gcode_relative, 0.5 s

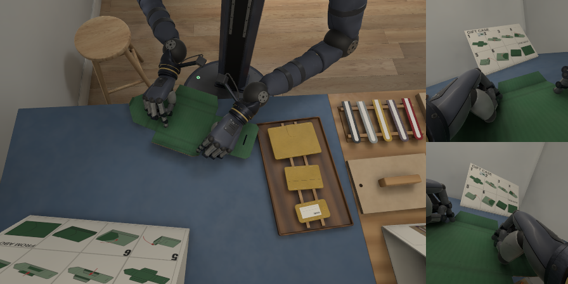R 470 -109 810, 66 23 -71, 75 -26 61, 0, tips 21 44 80, 17 48 124, 6 44 74, -10 40 66, -23 39 60. L 524 14 810, 44 -52 -73, -85 2 -53, 0, tips 21 -44 80, 18 -45 124, 6 -43 74, -10 -40 66, -22 -39 60. Base. Camera 751 107 1501, -35 -9 -93, -26 96 1

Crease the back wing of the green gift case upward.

T1 G91 G1 X36.4 Y-16.3 Z0.5 A-0.1 B0.1 C1.8 S0.0
T1 M100 (index) -0.2 0.2 0.3
T2 G91 G1 X39.5 Y-18.3 Z0.3 A-0.1 B0.0 C2.7 S0.0
T2 M100 (index) -0.8 -0.9 0.6
